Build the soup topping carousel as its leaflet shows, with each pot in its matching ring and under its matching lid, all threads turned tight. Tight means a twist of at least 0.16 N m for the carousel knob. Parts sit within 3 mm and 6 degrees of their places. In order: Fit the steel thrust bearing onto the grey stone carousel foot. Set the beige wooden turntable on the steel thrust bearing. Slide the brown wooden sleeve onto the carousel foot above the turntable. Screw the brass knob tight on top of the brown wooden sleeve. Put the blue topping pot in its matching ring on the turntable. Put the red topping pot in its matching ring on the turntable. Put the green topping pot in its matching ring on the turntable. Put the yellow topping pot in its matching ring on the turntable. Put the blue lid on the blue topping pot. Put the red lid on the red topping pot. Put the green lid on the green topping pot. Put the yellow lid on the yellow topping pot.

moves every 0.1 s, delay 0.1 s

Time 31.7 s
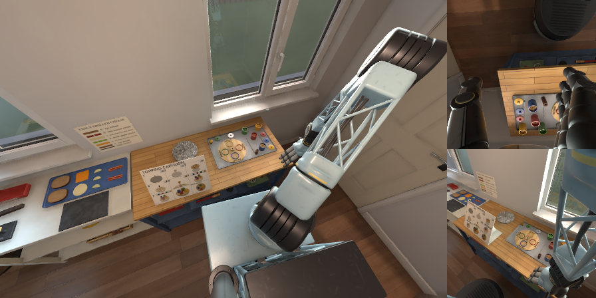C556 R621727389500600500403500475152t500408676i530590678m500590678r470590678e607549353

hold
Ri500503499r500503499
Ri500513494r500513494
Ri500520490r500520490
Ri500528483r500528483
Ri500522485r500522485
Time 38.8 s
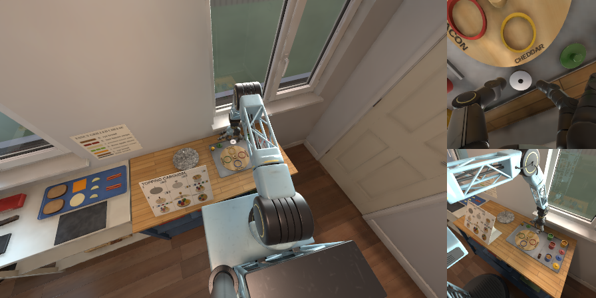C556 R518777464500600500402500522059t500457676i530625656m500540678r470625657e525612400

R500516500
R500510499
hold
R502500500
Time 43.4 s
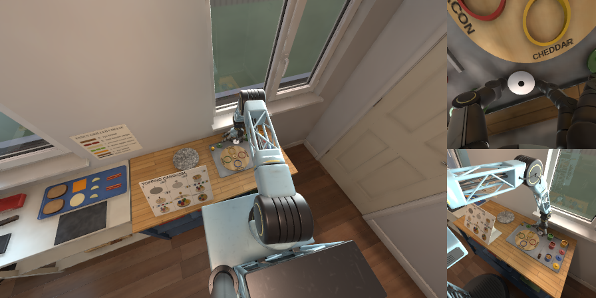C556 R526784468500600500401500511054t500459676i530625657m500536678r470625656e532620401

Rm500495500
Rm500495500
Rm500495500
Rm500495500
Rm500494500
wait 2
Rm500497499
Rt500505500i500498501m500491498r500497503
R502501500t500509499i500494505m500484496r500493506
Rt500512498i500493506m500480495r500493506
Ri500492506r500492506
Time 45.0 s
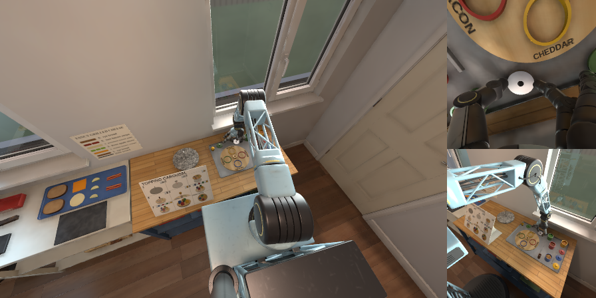C556 R527784468501600500401500511049t500461676i530613666m500534678r470613666e532620401

R500499500i500492505r500492505
R499492499i500492505r500492505
R496483498i500492504r500492504
R487473495
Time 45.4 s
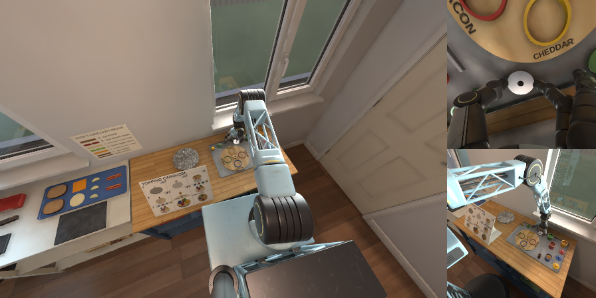C556 R527783467501600500401501511047t500462676i530603673m500533678r470603672e531619400

R476469491t500510498m500487497
R463471486t500509499i500497501m500491499r500496501
R455479482t500496502i500527482m500509505r500527482
R467489486t500497502m500509505
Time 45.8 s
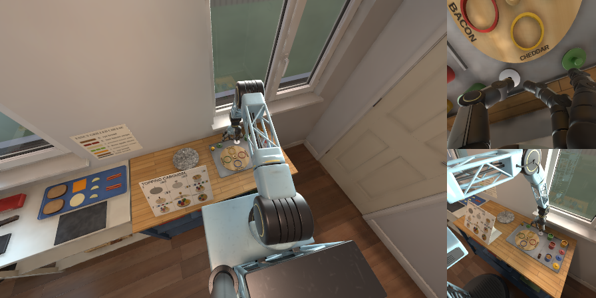C556 R518772464500600501401500511013t500475673i530597675m500511673r470597675e526607399

Rt500500502m500504504
hold
R501500500500500500500m500496500
Rt500504500m500495500
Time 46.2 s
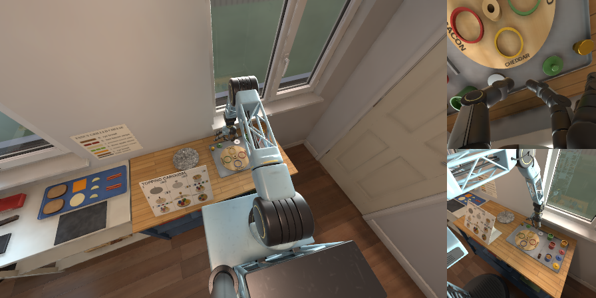C556 R510769460501600500401501511019t500475676i530624658m500517678r470624658e519603397

Rt500504500m500495500
R501498501t500500501m500506500
R504492502t500495500m500512500
R507487503t500491500m500515500
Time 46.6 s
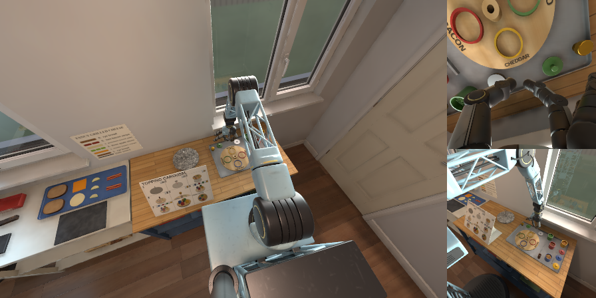C556 R510769460501600500401501511016t500477676i530624657m500516678r470624657e519602397

R516489506t500489500m500513500
R526495509499500501500t500488500m500512500
R533500513t500488500m500512500
R532502513t500490500m500510500
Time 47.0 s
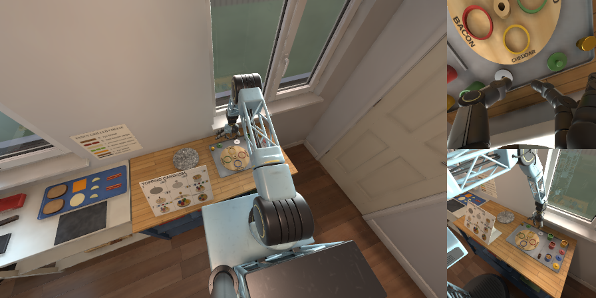C556 R517765463500600500401500510044t500465676i530624657m500533678r470624657e527601398

R526503510m500506500
R519502507
R511501504
hold
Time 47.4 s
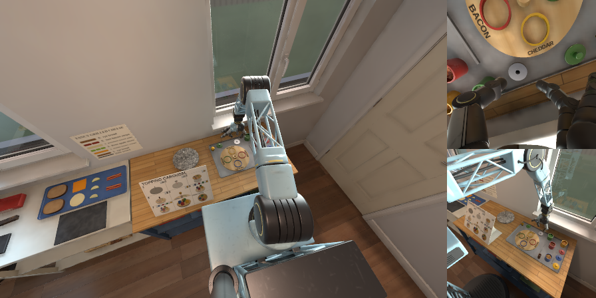C556 R527766467500600500401500510059t500458676i530624657m500540678r470624657e533603399

hold
R499501500
R500508500
R501516500
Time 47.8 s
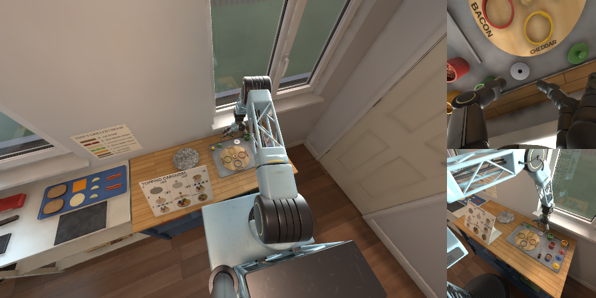C556 R527766467500600500401500510059t500458676i530624657m500540678r470624657e533604399

R502525500
R502529500
R501529500
R500525500
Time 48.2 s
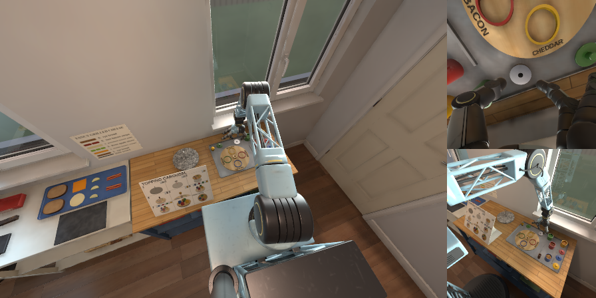C556 R528777467500600499401500510059t500458676i530624657m500540678r470624657e534615401

R500520500
R500514500
R500507500
R500502500
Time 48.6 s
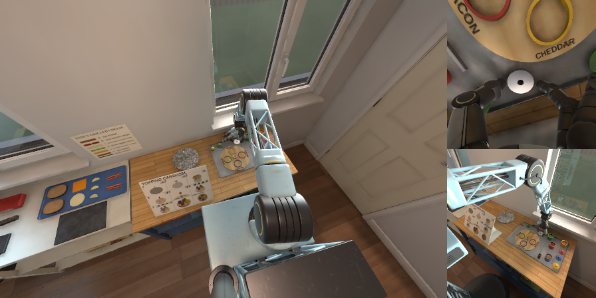C556 R528784467500600499401500511059t500458676i530624657m500540678r470624657e534620401

hold
hold
Rt500504500m500497500
Rt500505500m500495500
Rt500505500
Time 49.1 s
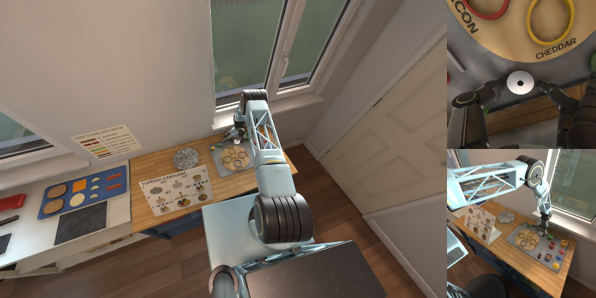C556 R528784468500600500401500511058t500459676i530624657m500540678r470624657e534620401

Rt500500499m500495500
Rt500499500m500495500
Rm500495500
Rm500495500
Rm500499500
R501502500t500505499i500498501m500493498r500498501
Rt500510498i500493506m500486496r500494505
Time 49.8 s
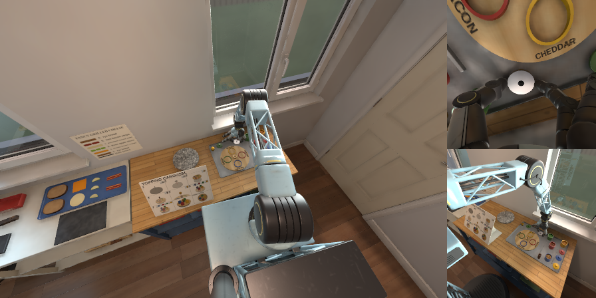C556 R528784468500600500401500511053t500460676i530624657m500536678r470624657e534620401

Rt500513497i500493506m500481495r500493506
R500501500t500511498i500492506r500492506
Rt500511498i500492506m500482496r500492506
Ri500492506r500492506
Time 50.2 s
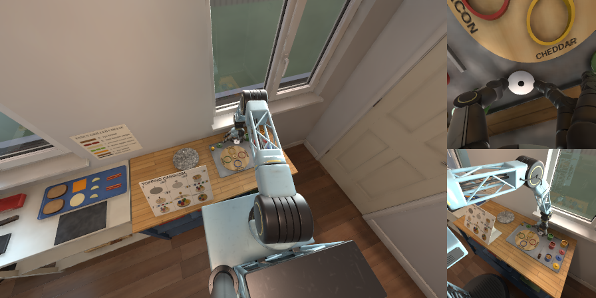C556 R528784468500600500401500511049t500462675i530614665m500534677r470615665e534621401

Ri500492505r500492505
Ri500492505r500492505
Ri500492505r500492505
Ri500492505r500492505
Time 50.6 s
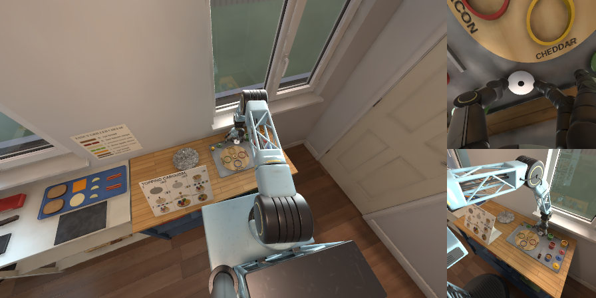C556 R528784468500600500401500510049t500462675i530606671m500534677r470606670e534621401

R500501499501500501500i500493504r500492504
R500501500501500502500
R500500500
R500498500r500497501
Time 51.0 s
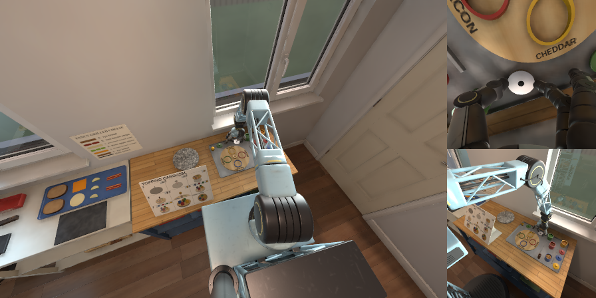C556 R528784468499600501401498511049t500462675i530598675m500534677r470597675e535620401

R499491499500500501500
R496482498
R487471495
R475467491
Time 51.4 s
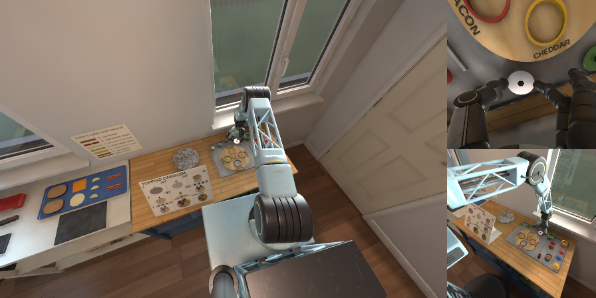C556 R527780467498600501401498511049t500462676i530598675m500534677r470595676e536617401

R462471486
R453478481
R448483479
R448484479
